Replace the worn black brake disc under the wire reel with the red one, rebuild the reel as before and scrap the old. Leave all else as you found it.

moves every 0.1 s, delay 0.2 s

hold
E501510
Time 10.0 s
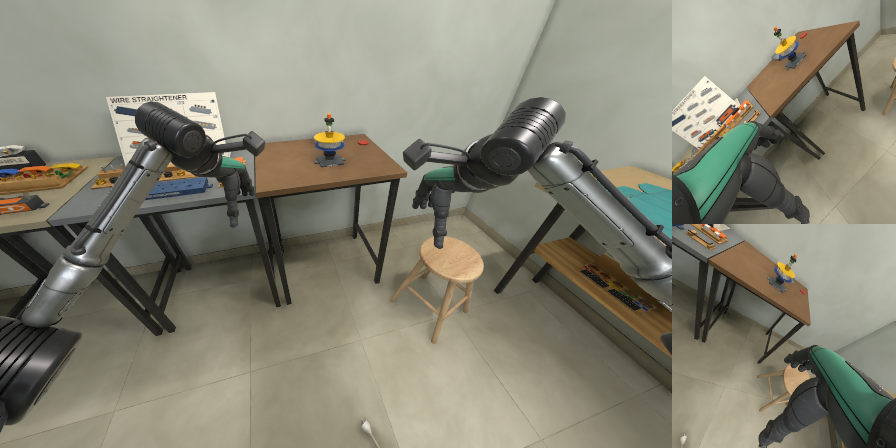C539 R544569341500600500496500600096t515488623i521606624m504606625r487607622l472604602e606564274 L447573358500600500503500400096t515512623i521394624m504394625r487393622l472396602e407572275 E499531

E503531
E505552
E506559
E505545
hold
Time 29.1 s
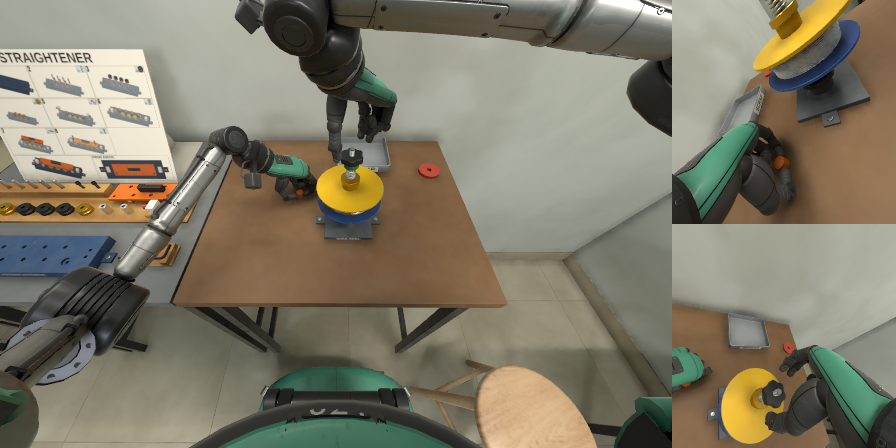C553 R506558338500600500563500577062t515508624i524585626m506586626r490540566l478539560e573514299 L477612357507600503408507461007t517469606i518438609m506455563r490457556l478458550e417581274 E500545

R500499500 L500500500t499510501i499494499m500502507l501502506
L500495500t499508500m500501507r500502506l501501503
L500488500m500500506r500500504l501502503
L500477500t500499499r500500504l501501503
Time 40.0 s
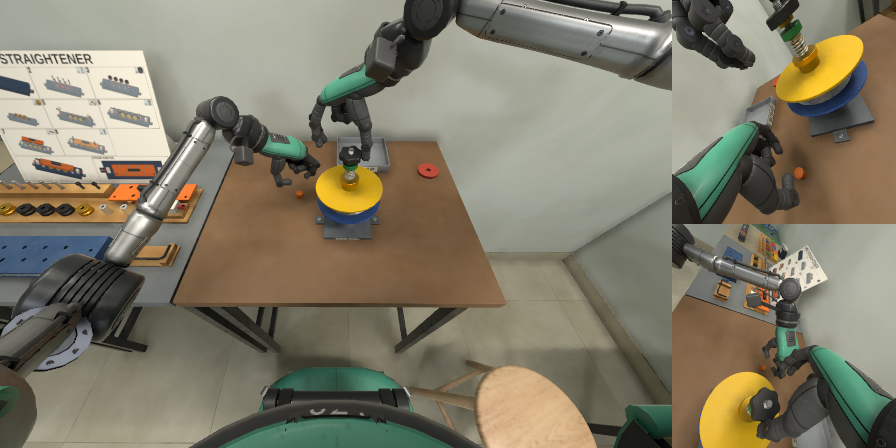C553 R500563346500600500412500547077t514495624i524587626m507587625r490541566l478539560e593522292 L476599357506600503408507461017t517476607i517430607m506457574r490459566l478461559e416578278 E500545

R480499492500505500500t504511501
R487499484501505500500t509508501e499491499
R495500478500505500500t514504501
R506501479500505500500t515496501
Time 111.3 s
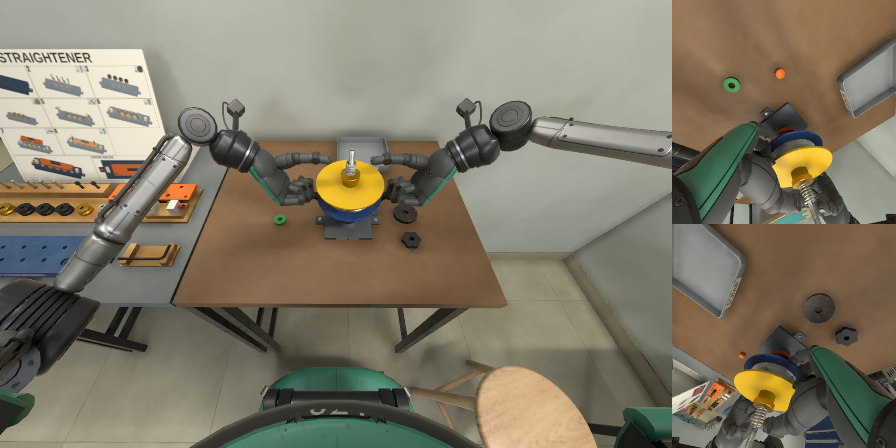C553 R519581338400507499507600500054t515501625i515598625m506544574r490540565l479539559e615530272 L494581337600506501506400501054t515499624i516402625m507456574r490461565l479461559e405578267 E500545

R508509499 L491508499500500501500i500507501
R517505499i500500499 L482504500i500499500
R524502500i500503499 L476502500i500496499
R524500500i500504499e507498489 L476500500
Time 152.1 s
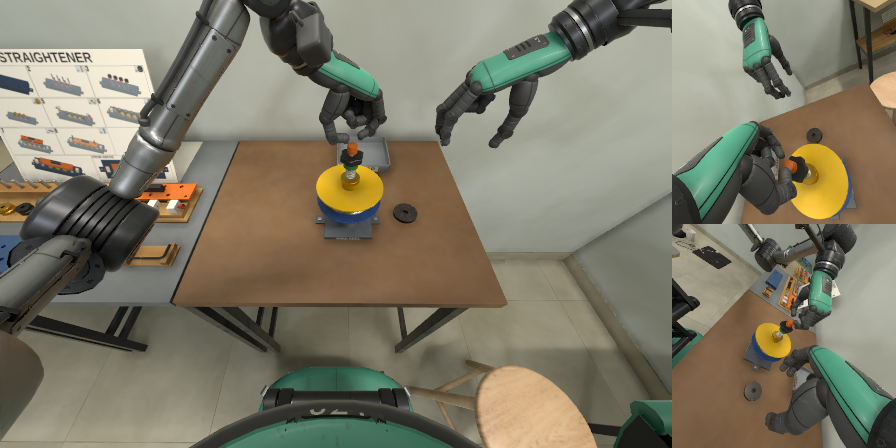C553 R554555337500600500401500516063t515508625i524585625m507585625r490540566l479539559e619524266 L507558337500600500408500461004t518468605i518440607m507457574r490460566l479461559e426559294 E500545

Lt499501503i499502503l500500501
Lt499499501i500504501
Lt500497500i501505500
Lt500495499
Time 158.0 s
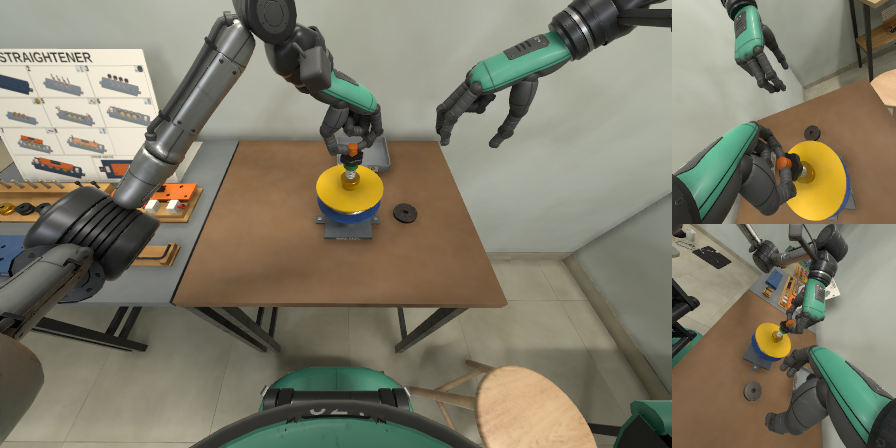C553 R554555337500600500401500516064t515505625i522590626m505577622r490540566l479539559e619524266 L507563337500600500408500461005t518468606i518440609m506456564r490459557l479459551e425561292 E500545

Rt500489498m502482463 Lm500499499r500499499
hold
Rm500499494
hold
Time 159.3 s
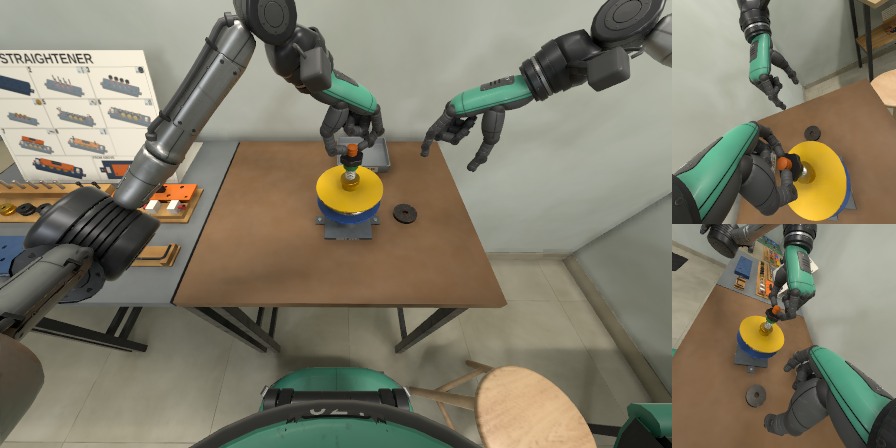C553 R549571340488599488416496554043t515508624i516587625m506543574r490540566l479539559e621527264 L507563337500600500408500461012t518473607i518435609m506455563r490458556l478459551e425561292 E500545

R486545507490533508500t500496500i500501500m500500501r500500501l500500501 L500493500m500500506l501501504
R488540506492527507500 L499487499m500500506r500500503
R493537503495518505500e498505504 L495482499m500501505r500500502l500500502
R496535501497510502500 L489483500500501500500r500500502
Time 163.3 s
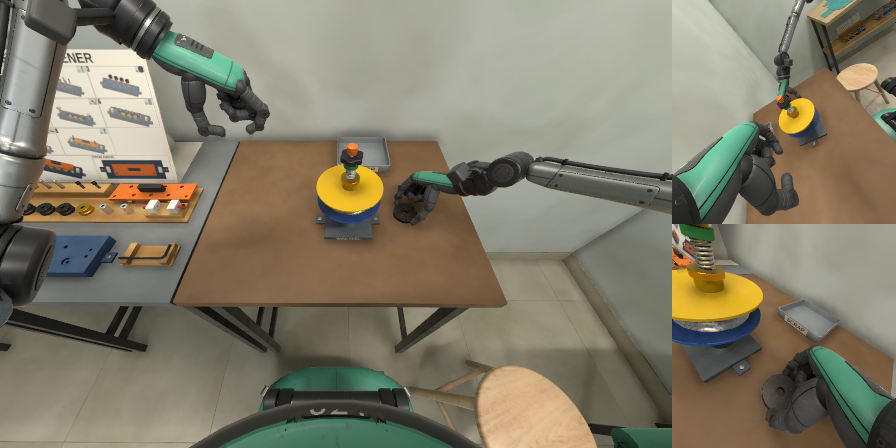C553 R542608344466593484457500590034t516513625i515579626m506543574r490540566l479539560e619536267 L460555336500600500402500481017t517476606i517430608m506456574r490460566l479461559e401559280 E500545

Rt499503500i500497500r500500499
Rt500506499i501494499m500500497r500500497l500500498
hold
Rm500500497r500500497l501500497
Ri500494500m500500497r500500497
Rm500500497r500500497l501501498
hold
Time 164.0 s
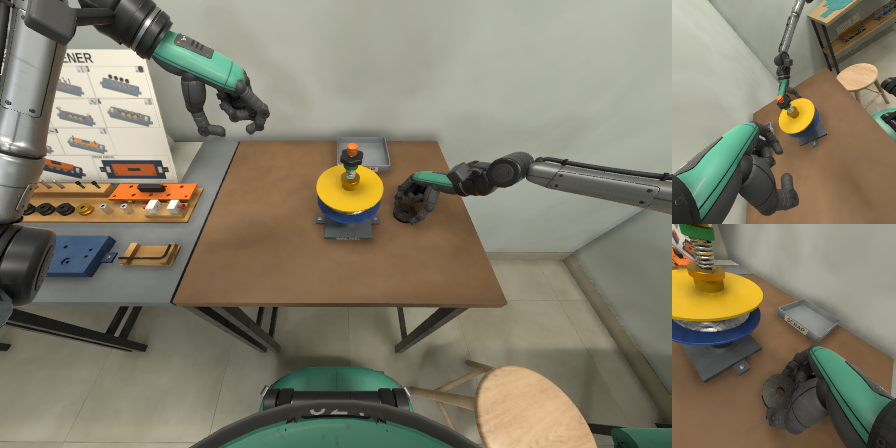C553 R542608344466593484457500590033t516514624i516579625m506543571r490540563l479539557e619536267 L460555336500600500402500481017t517476606i517430608m506456574r490460566l479461559e401559280 E500545

R500501499m500500498r500501498l500501498
R500497499
R500489499
R500480499
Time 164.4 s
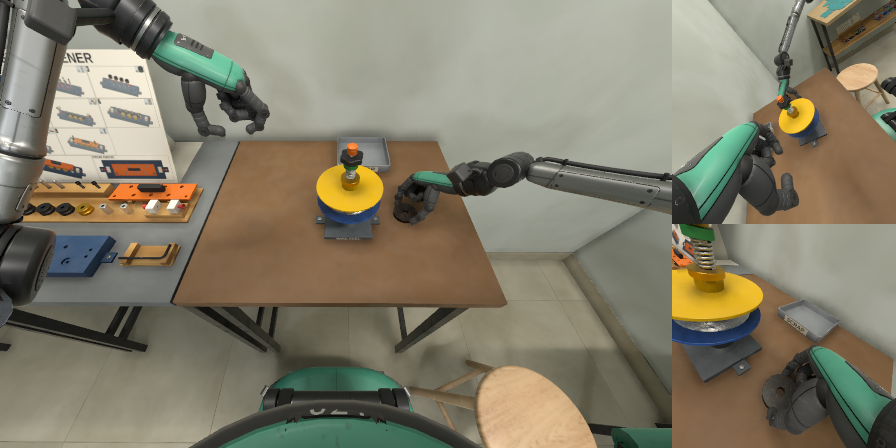C553 R542608343466593484457500590032t515514624i515579626m506544568r490541560l479541554e619536267 L460555336500600500402500481017t517476606i517430608m506456574r490460566l479461559e401559280 E500545

R500477500
R500480500e502491497
R500488500
R500495500
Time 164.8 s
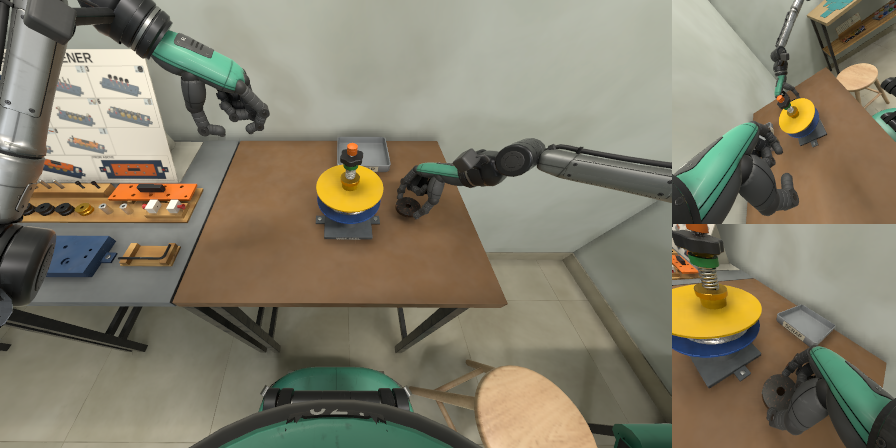C553 R542600343466593484457500590032t515514624i515578626m506544567r490541560l479541554e620534265 L460555336500600500402500481017t517476606i517430608m506456574r490460566l479461559e401559280 E500545

hold
hold
R497500507
R493499516
R486499530
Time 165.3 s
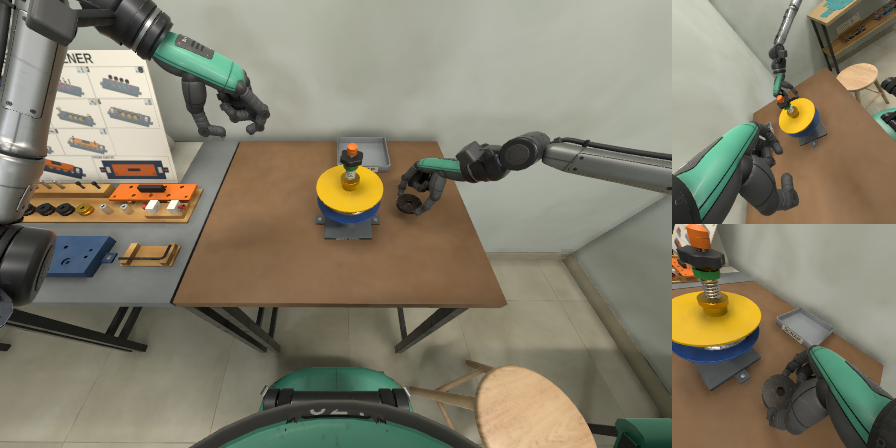C553 R542599343466593483457500590032t515514624i515578626m506544567r490541560l479541554e619533266 L460555336500600500402500481017t517476606i517430608m506456574r490460566l479461559e401559280 E500545

R480498543
R476498551
R475498554e460504542
R475498556e454506540
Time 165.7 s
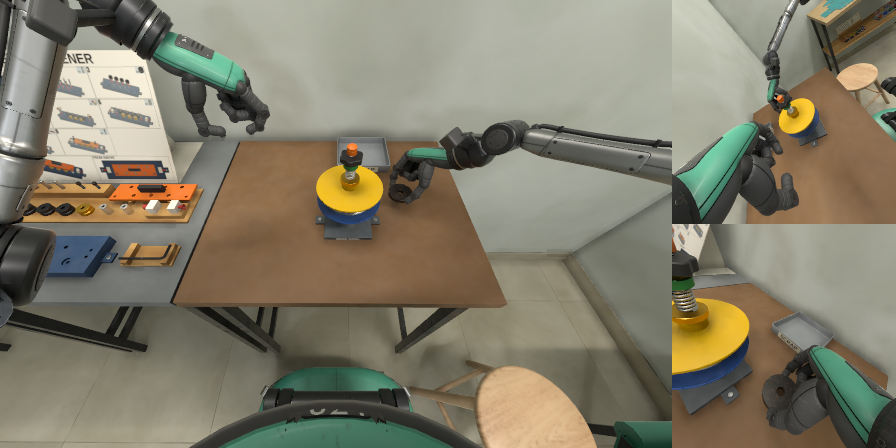C553 R536598357466593483456501590032t515514624i515578626m506543567r490541560l479541554e610535279 L460555336500600500402500481017t517476606i517430608m506456574r490460566l479461559e401559280 E500545

R475497556e449509537
R476498554e443512534
R477498550e438511529
R482498538
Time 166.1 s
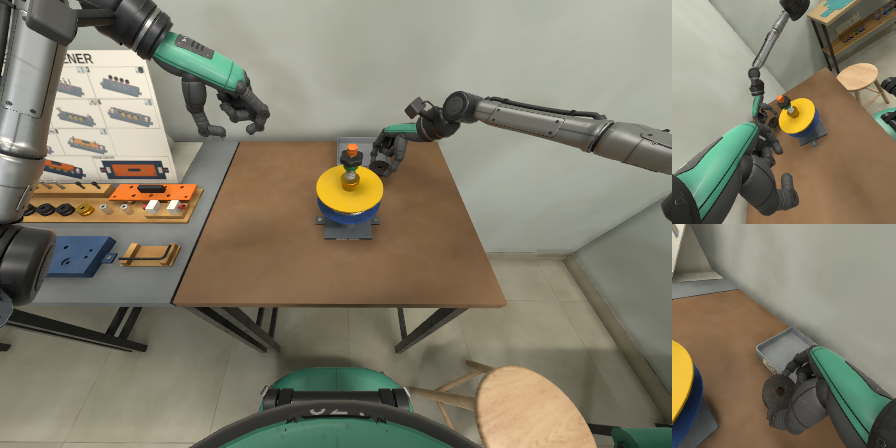C553 R525598379466592482456501590032t515514624i515578626m506543567r490541560l479541554e589539295 L460555336500600500402500481017t517476606i517430608m506456574r490460566l479461559e401559280 E500545

R489498524
R496499512
hold
hold
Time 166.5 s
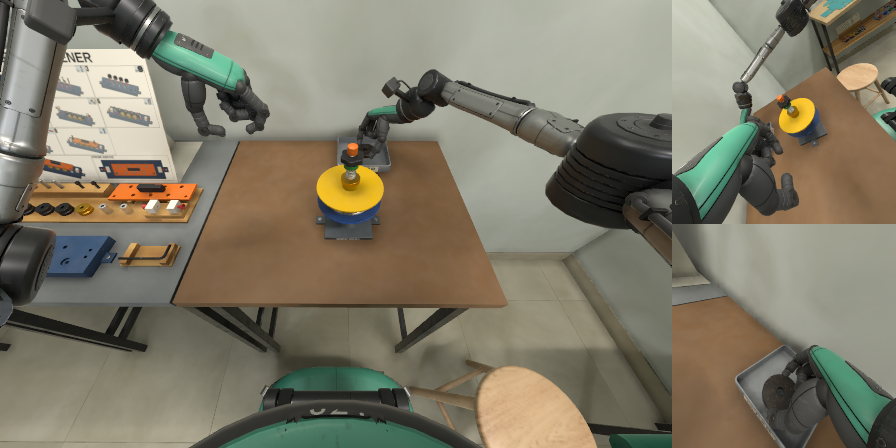C553 R519597392466592482456501590032t515514624i515578626m506543567r490541560l479541554e571541300 L460555336500600500402500481017t517476606i517430608m506456574r490460566l479461559e402559280 E500545

hold
R500507500501500500500
R500515499
R500520499
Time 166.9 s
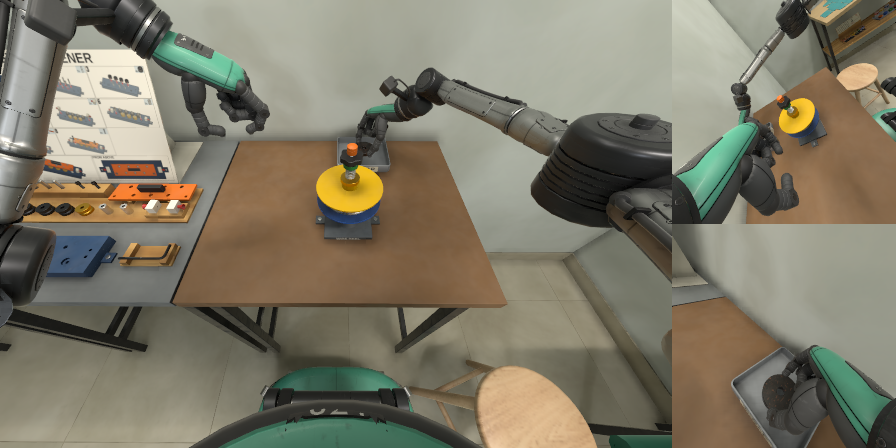C553 R519597393466593483457500590032t515514624i515578626m506543567r490541560l479541554e571542301 L460555336500600500402500481017t517476606i517430608m506456574r490460566l479461559e401559280 E500545

R500519500
R500516500
R500511500
R500505500
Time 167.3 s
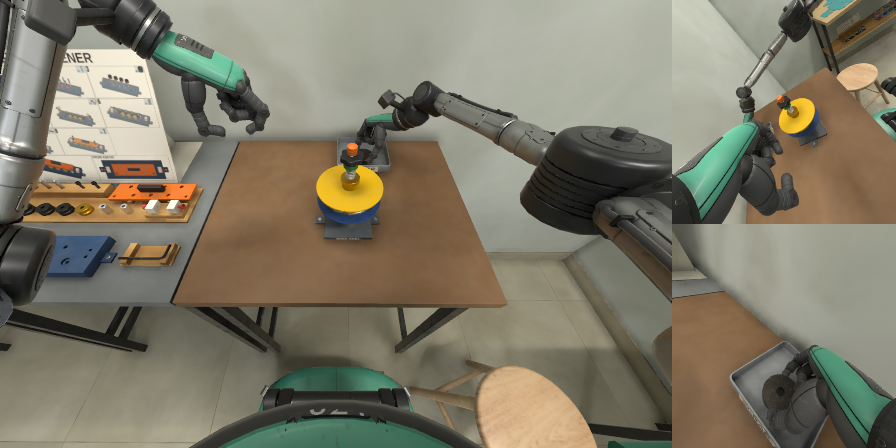C553 R519605393466593484457500590032t515514624i515578626m506543567r490541560l479541554e568546300 L460555336500600500402500481017t517476606i517430608m506456574r490460566l479461559e401559280 E500545

hold
R500501499t501506500m500501499
hold
hold
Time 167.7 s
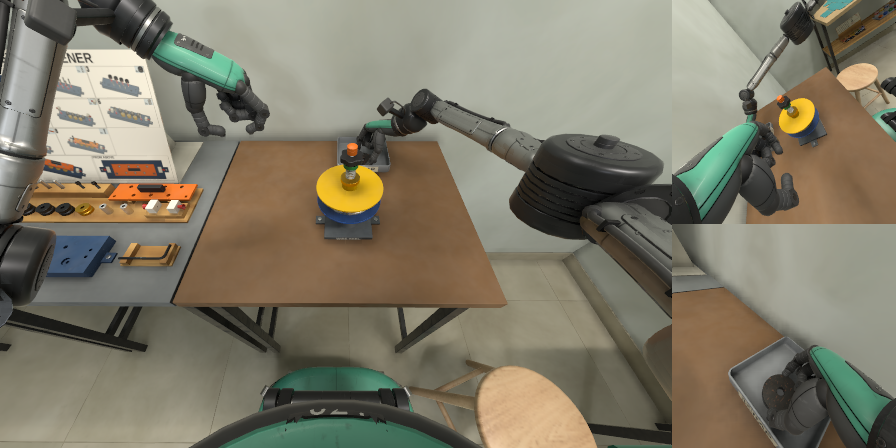C553 R519607393466593484457500590032t515514624i515578626m506544567r490541560l479541554e567547300 L460555336500600500402500481017t517476606i517430608m506456574r490460566l479461559e401559280 E500545

Rt501504500i500496500
Rt500501500i500499500
Rt500499500i500501500
Rt500499500
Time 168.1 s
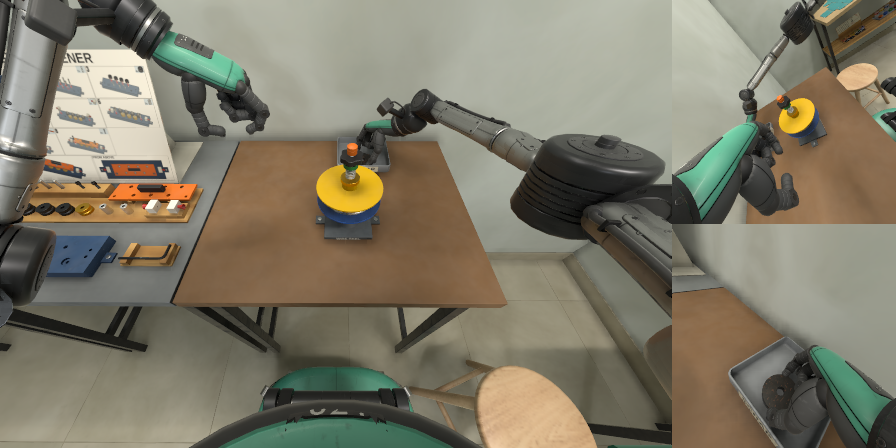C553 R519607393466593484457500590033t516513624i515578626m506544566r490541560l479541554e567547300 L460555336500600500402500481017t517476606i517430608m506456574r490460566l479461559e401559280 E500545

Rt500498500i500502500
Rt500498500i500503500
Rt500494500i500508500m500499501r500500501l500500501
Rt499492500i500512500m500499504r500500502l500500502
Rt499492500i500511500m500500505r500498503
Ri500507499m500500505r500499503l500500502
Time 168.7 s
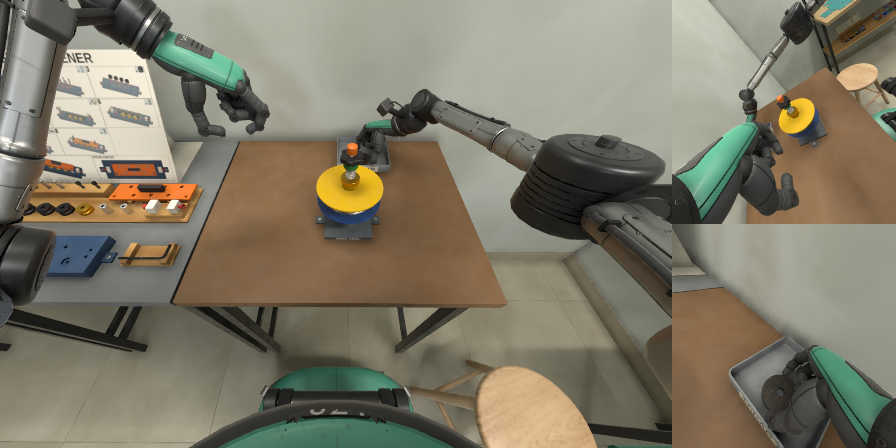C553 R519607393466593484457500590042t516508624i515586626m506544568r490541561l479541555e567547300 L460555336500600500402500481017t517476606i517430608m506456574r490460566l479461559e401559280 E500545

Ri500501500m500500504
R500494500t499500500r500501503l500499503
R501486500t499506500i500494501m501500500r500501501l501499502
R502473499t500508500m500500497r500501498l501500499
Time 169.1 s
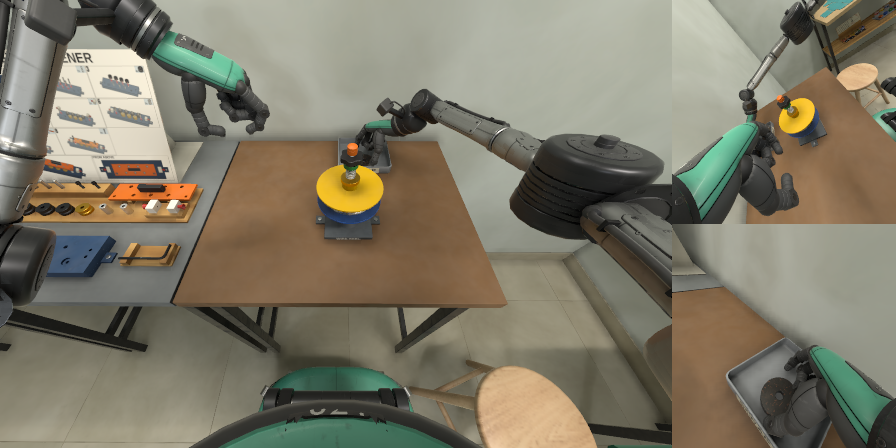C553 R518607393466593483457500590050t515503624i515592625m506544574r490540564l478540558e567546300 L460555336500600500402500481017t517476606i517430608m506456574r490460566l479461559e401559280 E500545

R503465497t500506500
R510463493t500497500i500501499m499500502r500500502l500499501e527478496
R518468488m500500503r499500502e534479492
R529471481t500496500r499500502l500500502e543481486
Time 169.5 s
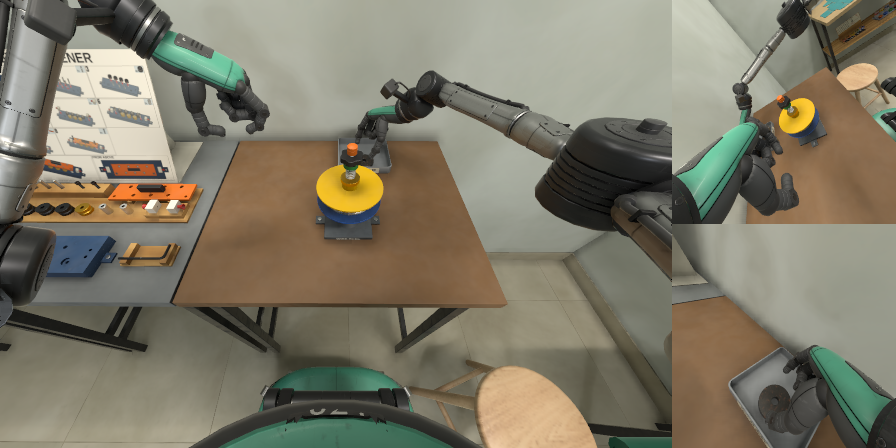C553 R520594392466593484457500590041t515509625i515587626m506543572r491541563l479540557e575540300 L460555336500600500402500481017t517476606i517430608m506456574r490460566l479461559e401559280 E500545

R535472477r500500501l500500501e546483480
R538472476
R535475476
R526481482499500500500
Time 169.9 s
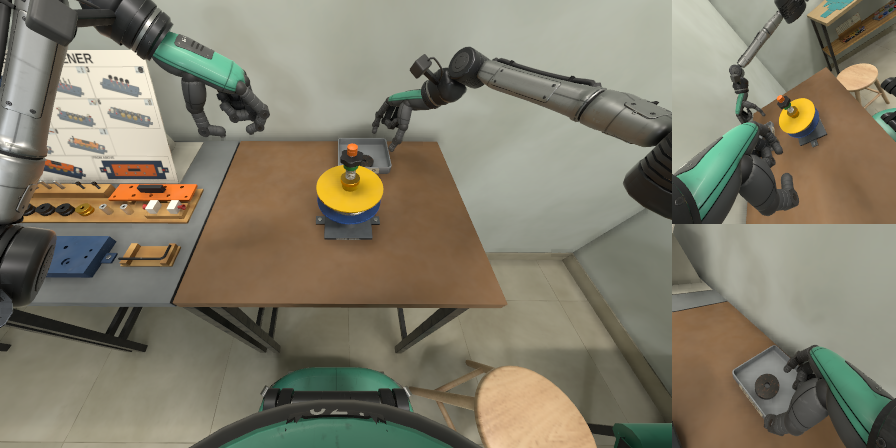C553 R533583384466593485457499590046t515505625i515588625m506544574r490540566l479539560e593533293 L460555336500600500402500481017t517476606i517430608m506456574r490460566l479461559e401559280 E500545

R516487489
R507494495
hold
hold
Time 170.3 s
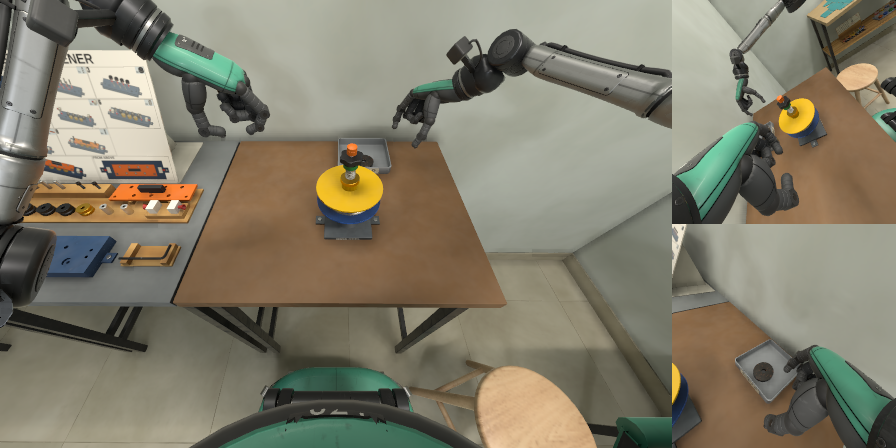C553 R541578379466593484457500590046t515505625i515588625m506544574r490540566l479539560e601530287 L460555336500600500402500481017t517476606i517430608m506456574r490460566l479461559e401559280 E500545

hold
hold
hold
hold
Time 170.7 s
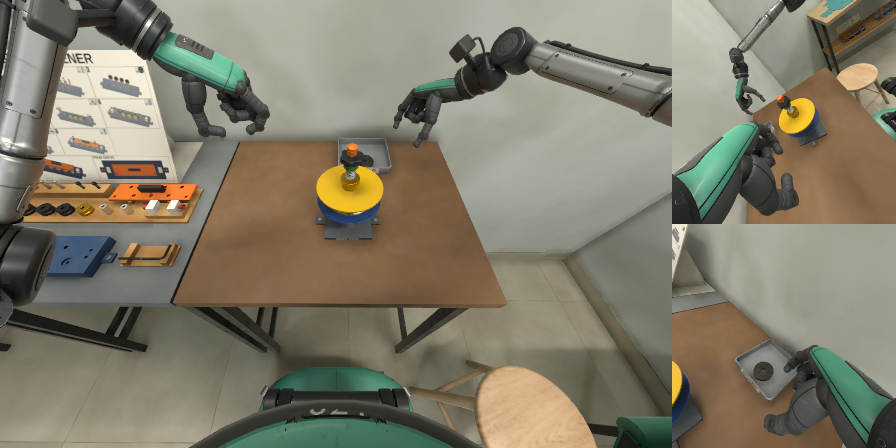C553 R541577379466593484457500590046t515505625i515588625m506544574r490540566l479539560e601530287 L460555336500600500402500481017t517476606i517430608m506456574r490460566l479461559e401559280 E500545

hold
hold
hold
hold
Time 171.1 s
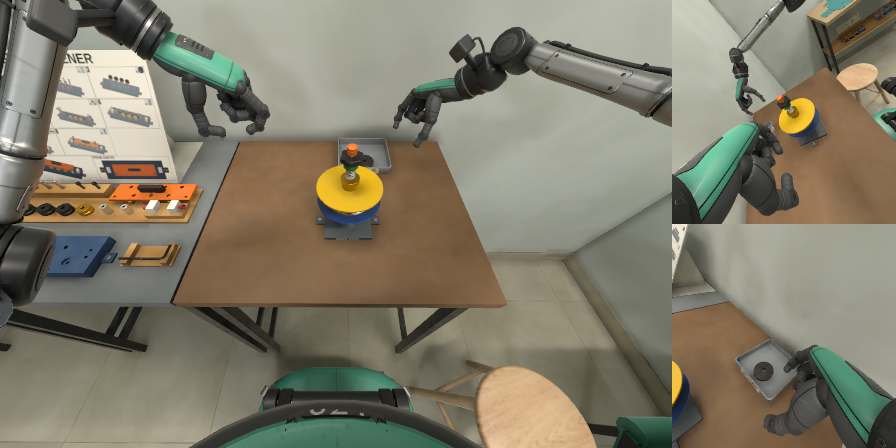C553 R541577379466593484457500590046t515505625i515588625m506544574r490540566l479539560e601530287 L460555336500600500402500481017t517476606i517430608m506456574r490460566l479461559e401559280 E500545

done
